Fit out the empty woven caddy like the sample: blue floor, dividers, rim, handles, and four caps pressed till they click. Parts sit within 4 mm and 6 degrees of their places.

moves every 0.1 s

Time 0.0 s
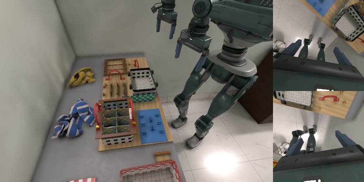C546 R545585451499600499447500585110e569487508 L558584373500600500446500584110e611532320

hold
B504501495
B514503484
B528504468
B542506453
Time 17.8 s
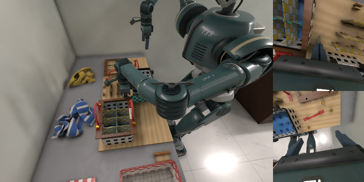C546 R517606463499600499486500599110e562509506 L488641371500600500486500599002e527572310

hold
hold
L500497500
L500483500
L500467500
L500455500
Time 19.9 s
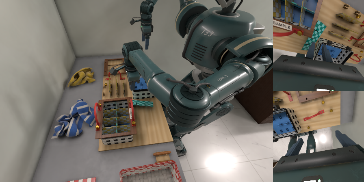C546 R517606463499600499486500599110e562509506 L498620371497599513476487596024e534564297

L534525491516507503500
L534524491517507503500
L535524491517506503500
L531522492515506502500
L526518494512505501500
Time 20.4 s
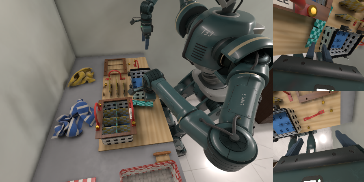C546 R517606463499600499486500599110e562509506 L516633367494591542489458590024e556576278

L517512496508503501500
L508505498
hold
hold
L500502499503503499524
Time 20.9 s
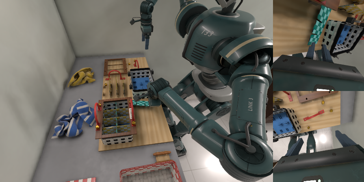C546 R517606463499600499486500599110e562509506 L521636366494587548492452587024e562578275

L499504497506505499500
L499505496509506500500
L499505496511508500500
L499506495512508500500
L498506495512508500500
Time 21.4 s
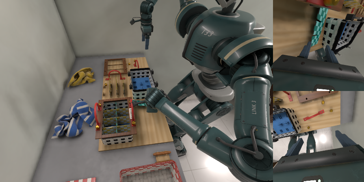C546 R517606463499600499486500599110e562509506 L521638364501580561501439580048e567581273

L499505495510507500500
L499503497507505500500
L500502499504503500500
hold
L500500500
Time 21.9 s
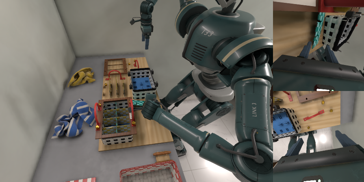C546 R517606463499600499486500599110e562509506 L521640362507571571508429570048e569583273

hold
L500500501
L500504504e495499502
L501508508
L501510510
L502509509
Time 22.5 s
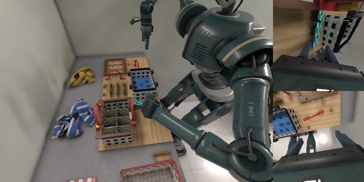C546 R517606463499600499486500599110e562509506 L521643365507571570508429570048e567584274

L501506505
hold
L500500500
hold
L500500500500500500460
L500500500500500500460
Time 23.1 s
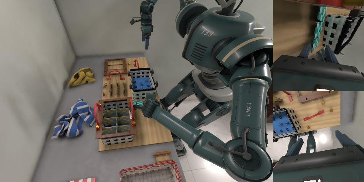C546 R517606463499600499486500599110e562509506 L521644367507571570508429570048e566585275

L500500500500500500460
L500500500500500500464
hold
hold
hold
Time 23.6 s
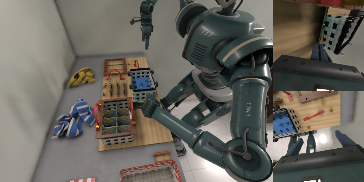C546 R517606463499600499486500599110e562509506 L521644367507571571508429570003e566585275

hold
L500501499499500500500
L499499499495500501500
L500497499490500501500
L500494500486500501500
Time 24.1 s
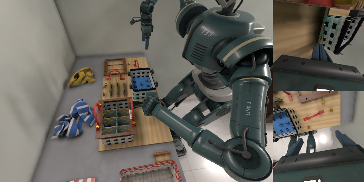C546 R517606463499600499486500599110e562509506 L521643367506575566508434575002e564584275

L500491501484501501500
L500489501483501502500
L501488501483500502500
L501486501483500502500
L500484501483500502500
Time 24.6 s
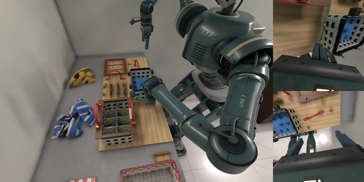C546 R517606463499600500486500599110e562509506 L521638367504590543509457590002e554577280

L500482502483500502500
L500481503484499502500
L499476505489497501500e480479516
L498471508495493500500e486478512
L497472513498488500500e488483512
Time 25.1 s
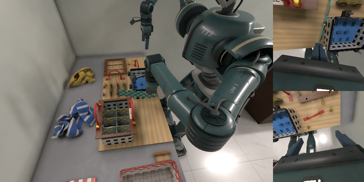C546 R517606463499600500486500599110e562509506 L520625369501598518505482598002e542566288

L496476518499484500500e486486516
L495481520499482500500e485488518
L495485521498481499500
L496489520498481499500
L496490520498481500500
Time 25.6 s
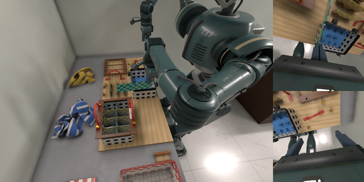C546 R517606463499600500486500599110e562509506 L518616379496599514473485595002e534560298

L496492520499481500500
L495493520499481499500
L495494520498481499500
L496494520498481499500
L496496520498482499500
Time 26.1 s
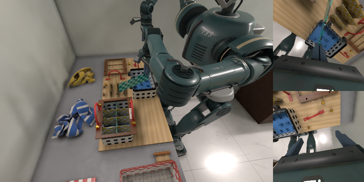C546 R517606463499600500486500599110e562509506 L515612390494599509441489580002e527556311

L496497519499482499500
L496497519499481499500
L496497519499481499500
L497499520499482499500
L497500520499482499500
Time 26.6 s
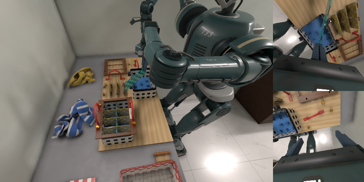C546 R517606463499600500486500599110e562509506 L513610400494600505417492556002e523554323

L496500520499481498500
L496500520499481498500
L497501520499481498500
L497502520499482499500
L497503520500482498500
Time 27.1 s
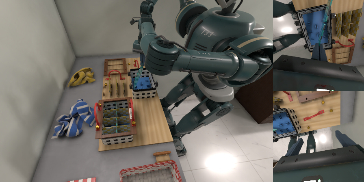C546 R517606463499600500486500599110e562509506 L511611411496600501403496524002e521553336

L497504520500481498500
L497507520500481498500
L497509520500482499500
L497513517500485499500
L497515512500490499500
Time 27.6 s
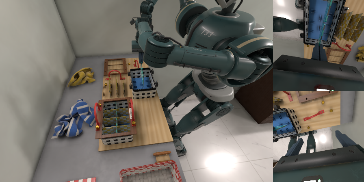C546 R517606463499600500486500599110e562509506 L509615421499600500400499492002e520555348

L499510506500495499500
L500503502500498500500
hold
L500500500
hold
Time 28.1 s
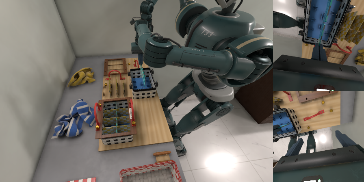C546 R517606463499600499486500599110e562509506 L509618423500600500401500487002e520557349

L500500500502500500500
L500501500503499500500
L500506500
L500511500
L500518500
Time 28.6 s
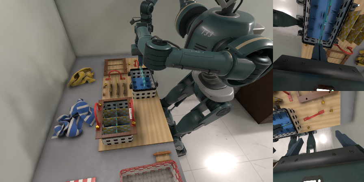C546 R517606463499600499486500599110e562509506 L509621423500600502401500486002e520558348

L500523500
L500526500
L500525500
L500522500
L500519500
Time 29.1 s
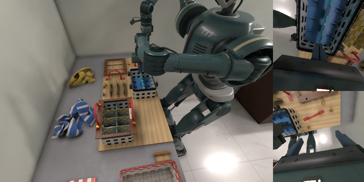C546 R517606463499600499486500599110e562509506 L509634423500600502401500486002e519565349

L500516500
L501514500
L500509500
L500503500
hold
hold
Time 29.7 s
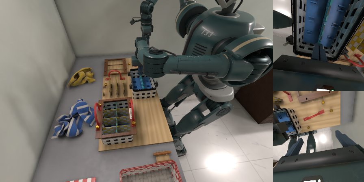C546 R517606463499600499486500599110e562509506 L509638423500600502401500486002e520568350

L500500500501500500518
hold
hold
hold
hold
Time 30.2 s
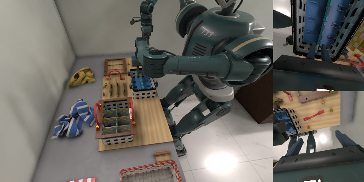C546 R517606463499600499486500599110e562509506 L509639423500600503401500486020e520568349

hold
L500494500
L500483500
L497474498
L492471495
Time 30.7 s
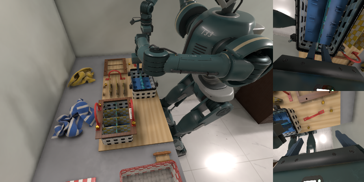C546 R517606463499600499486500599110e562509506 L509632423500600503401500486020e519565348

L484475491499500500500
L475481486
L467489482
L460498478499500500500
L459508477
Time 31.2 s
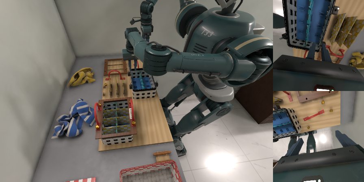C546 R517606463499600499486500599110e562509506 L495624415500600502401500486020e519561344

L462517478499500500500
L470521482499500500500
L481523489
L490518495
hold
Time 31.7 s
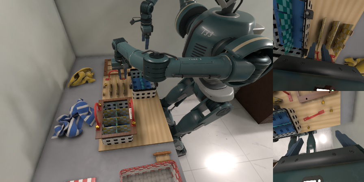C546 R517606463499600499486500599110e562509506 L481634406500600500401500486020e519567343

L499501500
hold
hold
L501505500
L501511501499501500500
L501515501
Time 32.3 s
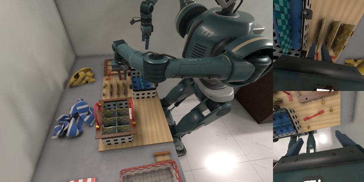C546 R517606463499600500486500599110e562509506 L481636406500600500401500487020e519569343

L500514500
L500509499
hold
hold
hold
L500500500500500500480
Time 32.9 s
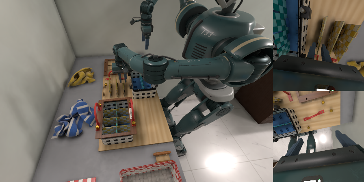C546 R517606463499600499486500599110e562509506 L481640406500600499401500487020e519571344

hold
hold
hold
hold
hold
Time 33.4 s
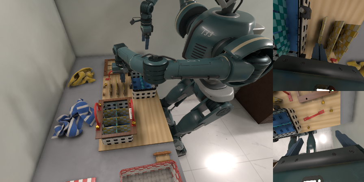C546 R517606463499600499486500599110e562509506 L481640406500600499401500487002e519571344

L500492500
L500477500
L500462500500499500500
L501452500
L503450501500495500500
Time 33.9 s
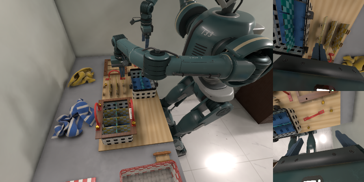C546 R517606463499600499486500599110e562509506 L481626407500600500401500486002e519563343

L506454503500488500500e502471500
L508463504500484500500
L509471504500482500500
L509481504500482500500
L510485504500482500500
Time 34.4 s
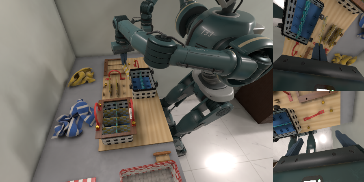C546 R517606463499600499486500599110e562509506 L485608408499600500409499459002e521552342

L510488504500482500500
L510490504500481499500
L509493504500481499500
L509495504500482500500
L510496504500482500500
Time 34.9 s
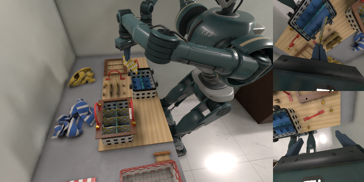C546 R517606463499600499486500599110e562509506 L490603411500600500428500431002e521548343

L510497504500482500500
L509498504500482500500
L509500504500482500500
L509501504500481500500
L510502504500481499500
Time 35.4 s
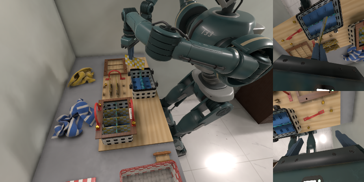C546 R517606463499600499486500599110e562509506 L496602413500600500455500411002e522546343

L510503504500482499500
L510505504500482500500
L509507504500482500500
L509509503500481500500
L509512503500481500500
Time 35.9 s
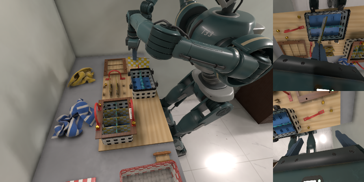C546 R517606463499600499486500599110e562509506 L500605415500600500484500401002e522545344

L509516504500482500500
L509522504500484500500
L507527502500488500500
L504524501500493500500
L501512501
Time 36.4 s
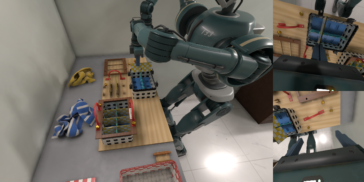C546 R517606463499600499486500599110e562509506 L504617417500600500513500401002e521549345

L500502501500499500500
L500500500
hold
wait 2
L500504500499500500500
L501509500
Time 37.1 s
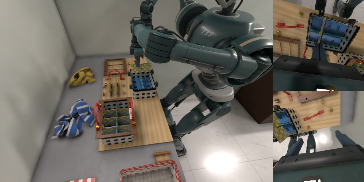C546 R517606463499600499486500599110e562509506 L504618417500600500514500401002e521550345

L501513500
L500514500
L499516500
L500519500
L500519500
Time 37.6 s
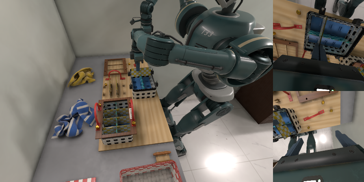C546 R517606463499600499486500599110e562509506 L505626417500600499514499401002e520554346

L500517500
L500516500
L500517500
L500517500
L500515500
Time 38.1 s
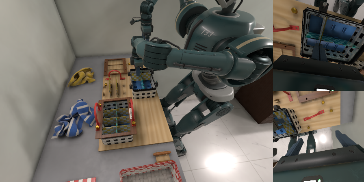C546 R517606463499600499486500599110e562509506 L505636417500600499514499401002e520559347

L500510500
L500505500
hold
L500500500
hold
L500500500500500500518
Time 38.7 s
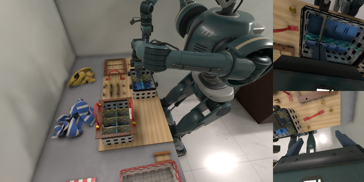C546 R517606463499600499486500599110e562509506 L505638417500600499514499401002e520560348

hold
hold
hold
hold
hold
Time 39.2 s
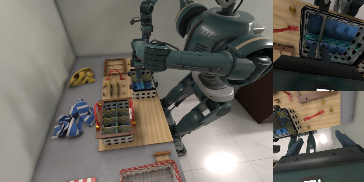C546 R517606463499600499486500599110e562509506 L505638417500600499514499401020e520560348

L500493500
L500482499500501500500
L497474498500504500500
L491474496500509500500
L486479493500514500500
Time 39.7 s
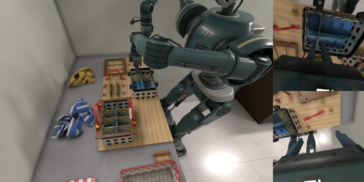C546 R517606463499600499486500599110e562509506 L502628415500600499505499400020e520556346

L483484491500517500500
L482490490500518500500
L482494491500519500500
L482496491500519500500
L482497490500519500500
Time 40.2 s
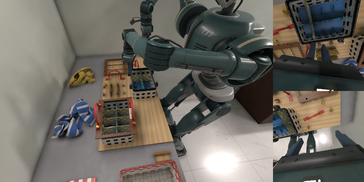C546 R517606463499600499486500599110e562509506 L493624410500600499471499404020e520555342

L482499490500519500500
L482500490500519500500
L482501491500518500500
L482501491500518500500
L482502491500519500500
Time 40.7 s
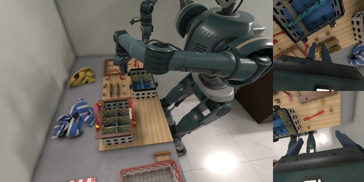C546 R517606463499600499486500599110e562509506 L484624405500600499444499417020e520557341

L482502490501519500500
L482503490501519500500
L482504490500519500500
L483505491500519500500
L482505491500519501500
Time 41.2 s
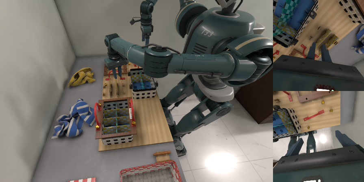C546 R517606463499600499486500599110e562509506 L474626399500600500417500445020e519561341

L482506491500518501500
L482507491500518500500
L482508491500519500500
L482510491500519500500
L484512491500517500500
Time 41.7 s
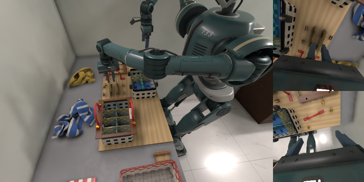C546 R517606463499600499486500599110e562509506 L465630394501600500403501476020e519565344

L487513493500513500500
L492511496500508501500
L497506498500504501500
hold
hold
hold
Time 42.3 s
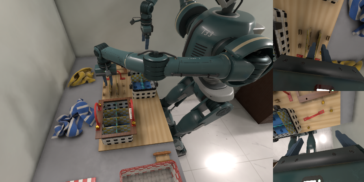C546 R517606463499600499486500599110e562509506 L462634393500600500401500486020e519568346

L500506500
L501512500
L501516500
L500514500
L500509500
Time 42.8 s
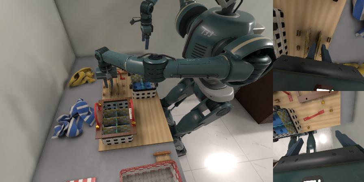C546 R517606463499600499486500599110e562509506 L462640393500600500401500486020e520571346

hold
hold
hold
L500500500500500500480
hold
hold
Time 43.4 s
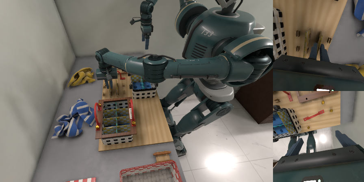C546 R517606463499600499486500599110e562509506 L462641393500600500401500486006e520572347

hold
hold
hold
L500492500
L500479500
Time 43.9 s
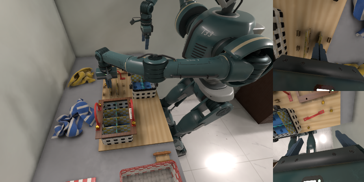C546 R517606463499600499486500599110e562509506 L462638393500600500401500486002e520571346

L503465500500504500500
L509457500500509500500
L515457500500514500500
L518464500500517500500
L519473500500519499500
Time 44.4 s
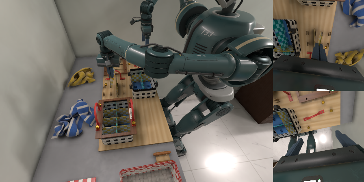C546 R517606463499600499486500599110e562509506 L468618393499600500400499508002e520559339

L519477500500519499500
L519481500500519499500
L519483499500519500500
L519486500500519500500
L519486500500519500500
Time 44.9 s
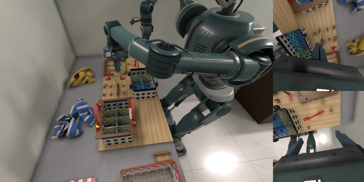C546 R517606463499600499486500599110e562509506 L479609393499600500410499543002e521553332

L519488500500519499500
L519490500500519499500e503492491
L519492500500519499500e503492492
L519493499500519500500
L519494500500519500500
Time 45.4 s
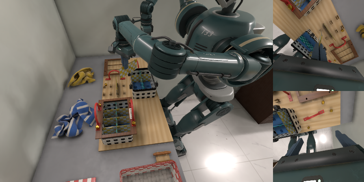C546 R517606463499600499486500599110e562509506 L489604393500600500430500572002e523550327

L519495500500519500500
L519497500500519500500
L519499500500519500500
L519502499500519499500
L519505499500519499500
